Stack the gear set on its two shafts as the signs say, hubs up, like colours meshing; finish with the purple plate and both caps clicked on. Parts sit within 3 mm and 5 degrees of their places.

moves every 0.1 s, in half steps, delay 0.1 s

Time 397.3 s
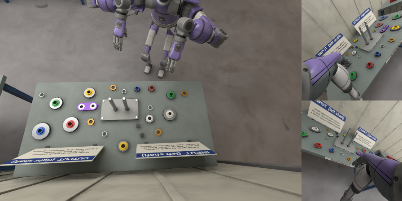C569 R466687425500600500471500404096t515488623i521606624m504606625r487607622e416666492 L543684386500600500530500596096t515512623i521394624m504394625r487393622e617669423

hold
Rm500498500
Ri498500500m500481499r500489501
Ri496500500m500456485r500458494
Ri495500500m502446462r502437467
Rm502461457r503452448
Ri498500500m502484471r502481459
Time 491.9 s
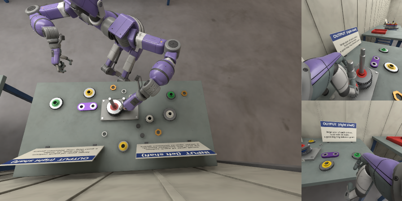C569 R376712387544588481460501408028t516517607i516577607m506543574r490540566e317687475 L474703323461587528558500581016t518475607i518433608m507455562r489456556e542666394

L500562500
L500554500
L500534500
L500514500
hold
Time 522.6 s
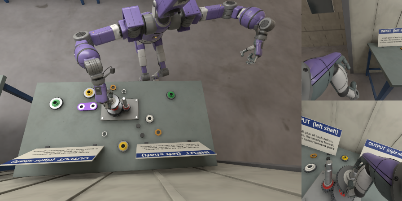C569 R456693322531595498491501400017t517523608i518566608m506545563r490543556e411672411 L668690399454587484467500594026t517482607i517424607m507456574r490459566e650672492

R502516493497500474500
R505520493498500476500
R505524493498500478500
R505538493
R503550495
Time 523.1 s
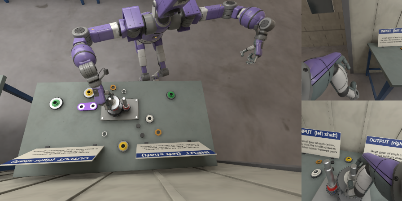C569 R456698322548588496491500400017t518523608i518566608m506545563r490543556e409671416 L668689399454587484467500594026t517482607i517424607m507456574r490459566e650672492

R503560495
R503558495
R503538495
hold
R503500495499500498500
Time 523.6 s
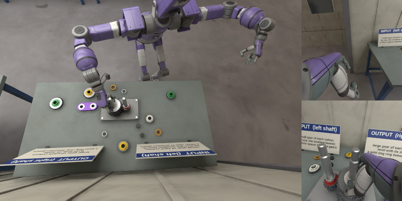C569 R456709321548588496491500400018t518523608i518566608m506545563r490543556e408671418 L668690399454587484467500594026t517482607i517424607m507456574r490459566e650672492

R503500495
hold
R505504496t501515494i501488494
R503502500t500505498i500496498
R501502504t500499500i501500500
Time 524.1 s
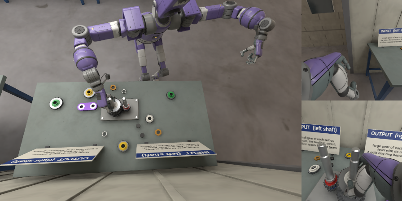C569 R457709322549587495491500400018t518523608i517566608m506545563r490543556e408671418 L668690399454587484467500594026t517482607i517424607m507456574r490459566e650672492

Rt500498500i501501500
R497498502t500497500i500501500
R480484503t500497500i500502500
R458470505t499495500i499507500m500499502r500499502
R438470506t498495500i499509500m500499506r500499505e494498518
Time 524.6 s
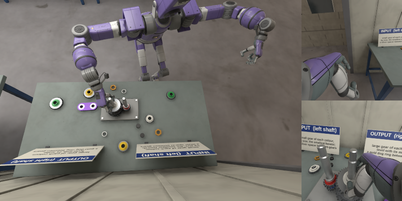C569 R453706322549587496491500400024t518519608i518571608m506545563r490543556e407670420 L668690399454587484467500594026t517482607i517424607m507456574r490459566e650672492

R435480506t499498499i499506499m500498507r500497506
R457492504t499500499m500499507r500498506
Rm500500505r500499505
R500500500m500501504
Rr500500502
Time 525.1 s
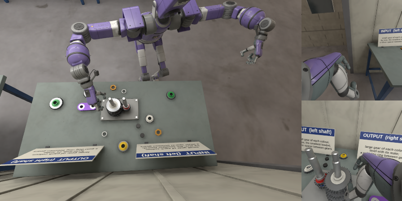C569 R444703323549587496491500400028t516517607i517577607m506543572r490540564e407670423 L668690399454587484467500594026t517482607i517424607m507456574r490459566e650672492

R500494500t499497502i499503502
R500470500500502500500t499496504i499505505
R500438500500504500500i499504504
R502408499500506500500
R504392499500508500500
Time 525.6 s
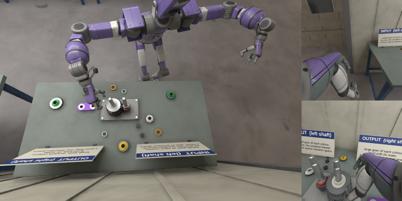C569 R444692323549587495489500401035t515513611i515582612m506544574r490540566e407670421 L668690399454587484467500594026t517482607i517424607m507456574r490459566e650672492

R518394493500508500500
R534398485500508500500
R562424471501510502500
R584450461500512500500e541506414
R597478455500510500500e543500422
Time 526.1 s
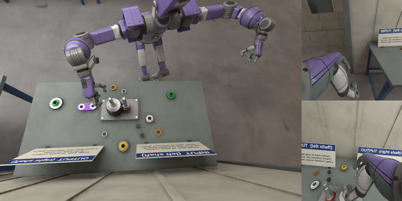C569 R453671319548587491481501402035t515513611i515582612m506544574r490540566e412671408 L668690399454588484467500594026t517482607i517424607m507456574r490459566e650672492

R602492454500508500500e546500430
R605500452498508501500e555500425
R603502453498510501500e559500430
R605506452500510500500e563498434
R603512453500510500500
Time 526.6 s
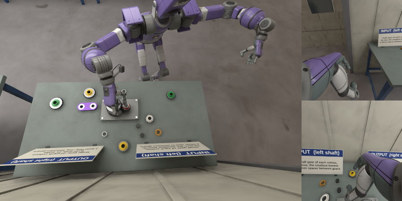C569 R482669306547588487472500404035t515513611i515582612m506544574r490540566e429671386 L668690399454588484467500594026t517482607i517424607m507456574r490459566e650672492

R597524455500510500500
R596540457500510500500
R585558463497510500500
R575574466497510500500
R563588473500508500500
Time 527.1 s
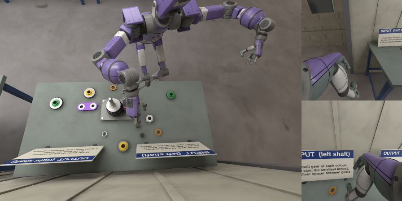C569 R503679296545588483465500406035t515513611i515582612m506544574r490540566e442673376 L668690399454587484467500594026t517482607i517424607m507456574r490459566e650672492

R552598476500508500500
R539604482500508500500
R533608487500508500500
R531610488499508498500
R530604486497508500500
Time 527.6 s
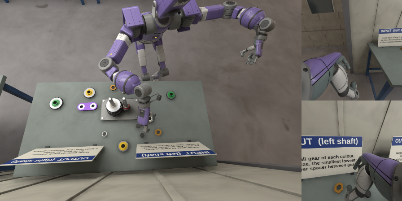C569 R515707291544588480457500410035t515513611i515582612m506544574r490540566e450685372 L668690399454587484467500594026t517482607i517424607m507456574r490459566e650672492

R527596489500508500500
R522578490500506500500
R512544493
R503518498
R500502500
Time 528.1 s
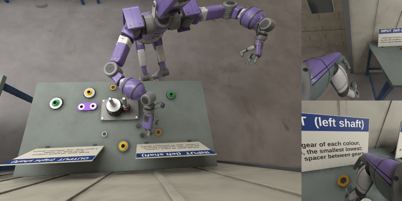C569 R520724288543587478454500411035t515513611i515582612m506544574r490540566e454692372 L668690399454587484467500594026t517482607i517424607m507456574r490459566e650672492

hold
hold
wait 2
R518518491
R533538481
R539552479
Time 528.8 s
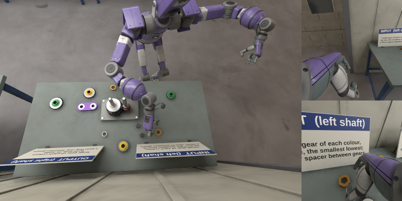C569 R522726287543587478454500411035t515513611i515582612m506544574r490540566e455692371 L668690399454587484467500594026t517482607i517424607m507456574r490459566e650672492

R529548482
R515542490
R505534496
R500520500
hold
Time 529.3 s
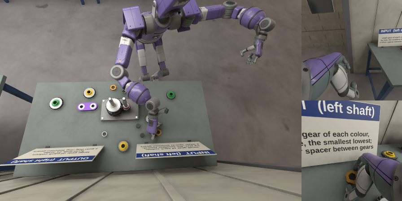C569 R527735284543587477454500411035t516513610i516581611m506544574r490540566e463697370 L668689399454587484467500594026t517482607i517424607m507456574r490459566e650672492

R500516500501502502500
Rt498499501i499500501
Rt498499502
Rt499503498i500496497
Rt500508497i501491497
R500514500t500512497i501488497
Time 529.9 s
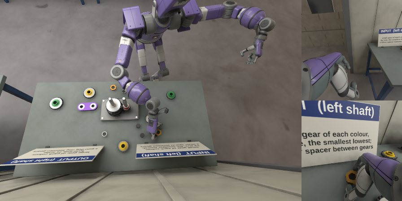C569 R527735284543587477454500411032t517514609i516579609m506544574r490540566e463697370 L668690399454587484467500594026t517482607i517424607m507456574r490459566e650672492

Rt500511498i501490499
Rt499503500i500499500
Rt499504498i501495498m500500499r500500499
Rt500509497i502490496m500500497r500500497
Rt500513496i502486494
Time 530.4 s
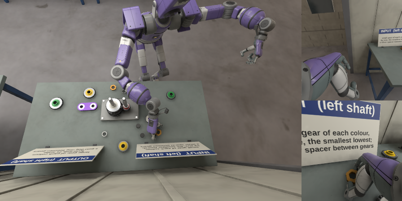C569 R527736284543587477453500412024t518520606i517573607m506544573r490540564e463697370 L668690399454587484467500594026t517482607i517424607m507456574r490459566e650672492

Ri502487495m500500497r500500497
Rt499514496i502486495m500500497r500500497
Rm500500497
Rm500500497r500500497
hold
R499504498m500500497r500501497
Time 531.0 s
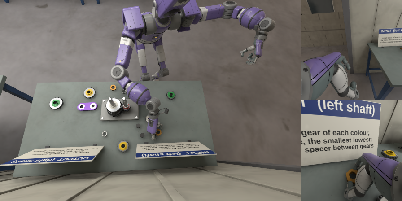C569 R527736284543587477453500412023t518520606i517573607m506544568r490540560e463697370 L668690399454587484467500594026t517482607i517424607m507456574r490459566e650672492

R500494500
R500480500m500500497
R499460498t500512497i502487496m500501498r500501499
R499442498500498500500t500507498i501491497m500501498
R500428500500494500500t500505499i501493498r500501499
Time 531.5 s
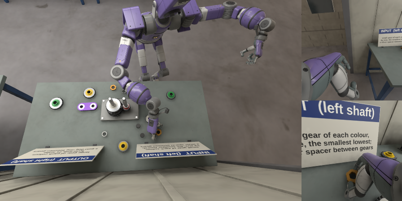C569 R527731284543588477453500412024t517520607i517573608m506545563r490542557e463694369 L668690399454587484467500594026t517482607i517424607m507456574r490459566e650672492

R500416500500492500500t500506499r500501499
R497406500500490500500t501508498i502491497
R499400498500486500500t501510497i502490496
R500398500500484500500t501511497i502488496
R500402500500486500500t501513496i502487495
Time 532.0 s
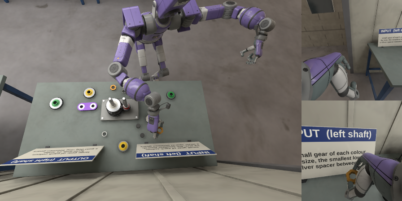C569 R527708284545587481462500408024t517520607i517573607m506545563r490543556e462684368 L668690399454587484467500594026t517482607i517424607m507456574r490459566e650672492

R499412498500488500500t501514496i502486495
R500432500500488500500
R500452500
R500472500500496500500
hold
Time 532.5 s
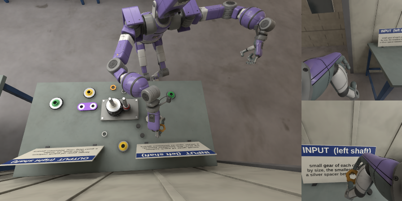C569 R527691284546587485470500405024t517520607i517572608m506545563r490543556e463676367 L668690399454587484467500594026t517482607i517424607m507456574r490459566e650672492

hold
R500500500
hold
B500499499
B500496491
B500490477
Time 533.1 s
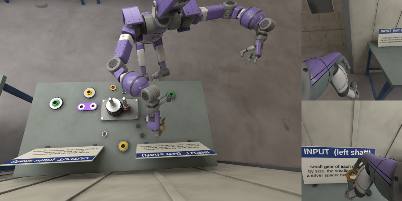C569 R527690284546588486471500404024t517520607i517572608m506545563r490543556e463676367 L668690399454587484467500594026t517482607i517424607m507456574r490459566e650672492

B499483459
B499476445
B498471433
B498469430
B498469428
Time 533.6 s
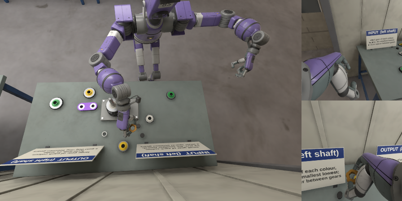C569 R482690284543588478454500411024t517520607i517572608m506545563r490543556e438676374 L641690371452587492484500599026t517482607i517424607m507456574r490459566e641672470

B498471432
B498474439
B499479452
B499486468
B500494486
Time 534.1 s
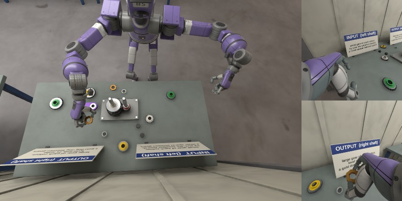C569 R427690294538587469436500423024t517520607i517572608m506545563r490543556e402676393 L602689346452588503506500600026t517482607i517424607m507456574r490459566e622672440

Rt502514496
hold
hold
hold
hold
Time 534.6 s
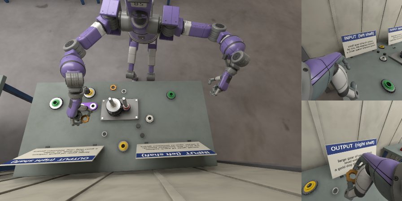C569 R425690295537588469436500424024t518520607i517572608m506545563r490543556e399676396 L600690345452587503507500600026t517482607i517424607m507456574r490459566e620672437

hold
L474510487t499501500i499499500
L446520474
L422530463i500499500
L412532457
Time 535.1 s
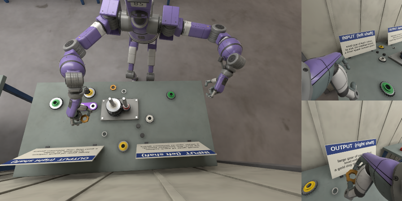C569 R425690295537588469435500424024t518520607i517572608m506545563r490543556e399676396 L593692341452587503507500600027t516482607i516424607m507456574r490459566e619672436

L409534457500502500500
L405534455
L405534455
L407534457
L405536455
